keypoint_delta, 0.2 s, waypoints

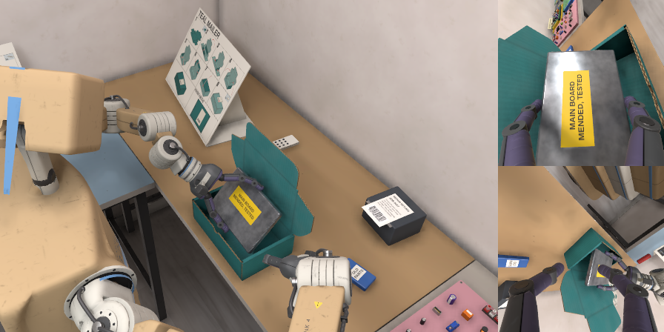R 103 852 595, -20 77 61, -92 -37 16, 52, tips 0 -35 146, 0 34 147. L 9 909 819, 80 56 -21, -60 70 -39, 125, tips 0 75 145, 0 -67 147. Base. Camera 1019, 2 68 73, 100 -3 0

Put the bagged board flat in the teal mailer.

R500500500500500500500500500t500500500i500500500 L502522502510489507492510495t500487504i500519503 B500500500
